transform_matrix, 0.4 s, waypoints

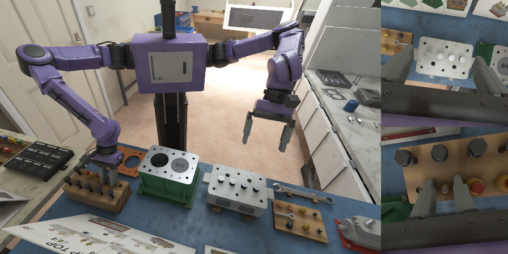R 507 -279 96, 35 -14 -93, -36 -93 0, 31. L 608 233 340, 42 -19 -89, -42 -91 0, 94. Base. Camera 928 -45 701, -75 14 -65, 15 99 3
right matrix: 0.864 -0.362 0.350 0.507 -0.335 -0.932 -0.137 -0.279 0.376 0.001 -0.927 0.096; gripper: 0.031
left matrix: 0.808 -0.416 0.417 0.608 -0.368 -0.909 -0.194 0.233 0.460 0.004 -0.888 0.340; gripper: 0.094
base: 0.000 0.000 0.000

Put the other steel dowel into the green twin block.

right matrix: 0.865 -0.356 0.354 0.507 -0.329 -0.934 -0.138 -0.280 0.380 0.003 -0.925 0.096; gripper: 0.000
left matrix: 0.808 -0.416 0.417 0.608 -0.368 -0.909 -0.195 0.233 0.460 0.004 -0.888 0.340
